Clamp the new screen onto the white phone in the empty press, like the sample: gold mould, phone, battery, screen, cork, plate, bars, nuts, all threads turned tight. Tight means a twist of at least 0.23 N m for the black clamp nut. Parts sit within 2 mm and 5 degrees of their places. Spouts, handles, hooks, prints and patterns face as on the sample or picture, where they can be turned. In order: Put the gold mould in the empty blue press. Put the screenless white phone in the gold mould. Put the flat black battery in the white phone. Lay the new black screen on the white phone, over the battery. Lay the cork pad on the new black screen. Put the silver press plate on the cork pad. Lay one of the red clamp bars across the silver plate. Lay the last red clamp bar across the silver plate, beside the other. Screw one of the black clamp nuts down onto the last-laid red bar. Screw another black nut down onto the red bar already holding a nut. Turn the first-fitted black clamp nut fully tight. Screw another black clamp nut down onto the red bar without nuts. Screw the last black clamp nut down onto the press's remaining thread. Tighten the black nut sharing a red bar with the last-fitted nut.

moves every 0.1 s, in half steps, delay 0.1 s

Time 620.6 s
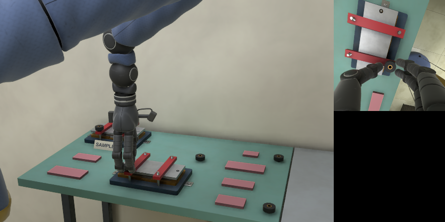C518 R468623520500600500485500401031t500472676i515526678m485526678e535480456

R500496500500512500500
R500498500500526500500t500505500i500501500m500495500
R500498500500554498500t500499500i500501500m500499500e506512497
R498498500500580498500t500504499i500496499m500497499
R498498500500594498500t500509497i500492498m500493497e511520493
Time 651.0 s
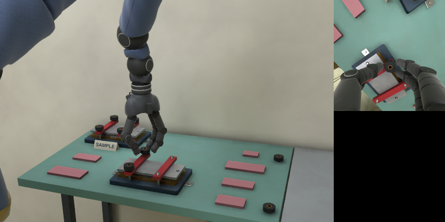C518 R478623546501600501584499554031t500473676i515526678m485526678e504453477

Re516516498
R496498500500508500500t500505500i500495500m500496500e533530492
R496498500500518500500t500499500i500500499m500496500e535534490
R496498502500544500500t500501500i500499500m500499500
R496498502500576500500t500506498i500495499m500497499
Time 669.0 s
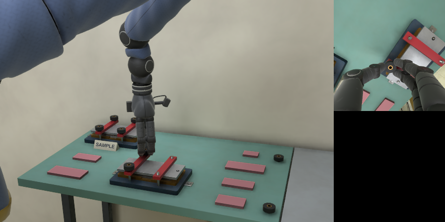C518 R478623547500600500518500402019t500479676i515520678m485520678e526478469

R498498500502602500500e521540490
R498498498502602500500
R498498498500602500500e517536492
R496498498500602500500
R496498498500600498500
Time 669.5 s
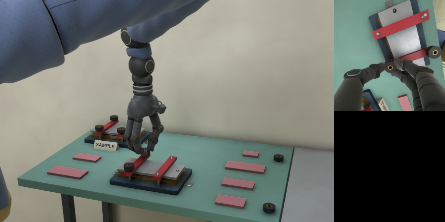C518 R479623547500600500424500434019t500479676i515520678m485520678e531487466

R496498498502598498500e513530493
R496498500502584498500e504508498
R496498500500566500500
R494498499500558500500e502510500
R494498499500556500500
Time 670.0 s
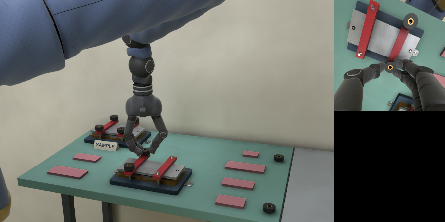C518 R479623546500600500400500508019t500479676i515520678m485520678e534492465

R494498499500554498500
R496498500500554500500
R496498500500542500500
R496498500500528500500
R496498502500522498500
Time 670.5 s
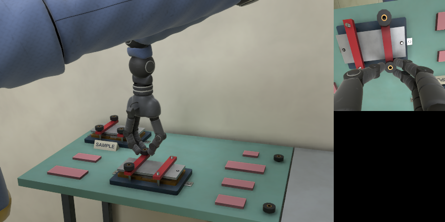C518 R479623546500600500415500553019t500479676i515520678m485520678e536496463

R496498502500520498500e500502502
R496498502500518500500
R496498502500518500500
R496498502500520500500
R496498502500520498500
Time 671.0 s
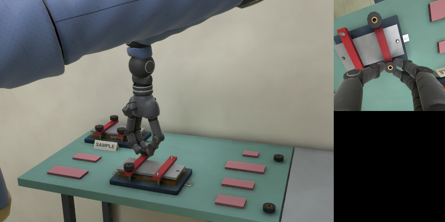C518 R479623546500600501425500566019t500478676i515520678m485520678e536497463

R496498502500520498500
R496498502500520500500
R496498502500520500500
R496498502498518500500
R496498502498518500500
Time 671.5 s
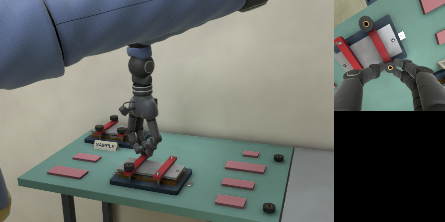C518 R479623546500600501438500578019t500478676i515520678m485520678e537499463

R496498502500520500500
R496498502500520498500e500494500
R498498500500496500500e500502500
hold
hold
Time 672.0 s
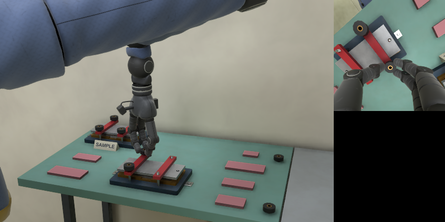C518 R479623546500600500446500584019t500478676i515520678m485520678e537499463

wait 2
Rt500521491i500485494m500483493
Rt500507497i500495498m500494498
Rt500499500i500501500m500501500
Rt500498500i500502500m500502500
Rt500498500i500503500m500503500
Rt500497500i500504500m500504500
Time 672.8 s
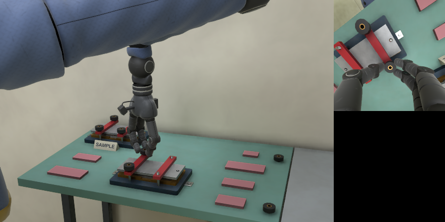C518 R479623546500600500444500583024t500475676i515522678m485522678e537500463

hold
Rm500503500
Ri500501500
Ri500501500
Rt500499500
Re498496502
R498496500e494482503
R496492500500494500500e492472503
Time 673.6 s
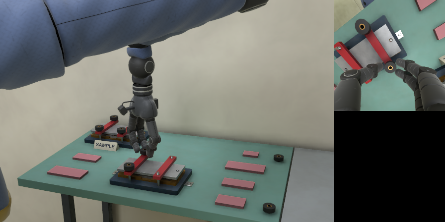C518 R479624546500600500444500583032t500472676i515526678m485527678e537499463

R496490500500484500500e489470505
R496484498500470500500e494470497
R497478494500456500500e494472495
R492474485500440500500e497470490
R488474479500430500500e497466488
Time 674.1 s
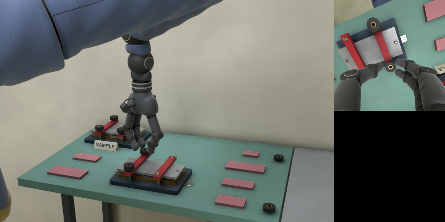C518 R478620545500600500424500566032t500472676i515526678m485527678e534491463

R485478470498424500500e497468488
R485484468498424500500e504488486
R481490468498422500500e510496483
R484492466500422500500e506488483
R484494466500424500500e502482486
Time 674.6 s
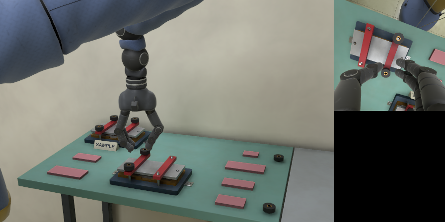C518 R475616537500600500400500501032t500472676i515526678m485527678e534484460

R482496466498424500500e501482488
R482498466498422500500e499486492
R484500466498422502500e499484490
R484504466500424502500e499482488
R484506466500424500500e499488492
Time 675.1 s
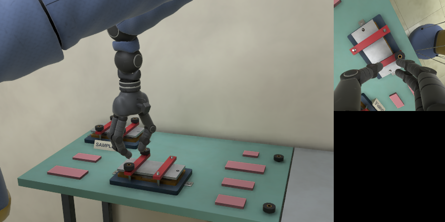C518 R471616528500600500423500436032t500472676i515526678m485527678e534479457

R485512468500424500500e501494494
R487514474498428500500
R490518481498438500500
R491518489500450500500
R495514493500464502500
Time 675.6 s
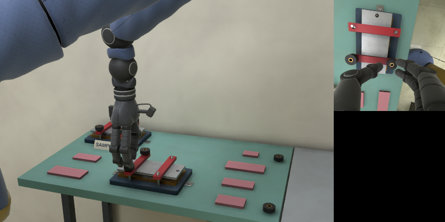C518 R468620521501600500476500403032t500472676i515526678m485527678e533476457

R496510496500474500500
R496506498500482500500
R496502500500488500500
R498500500500494500500
R498500500500496500500
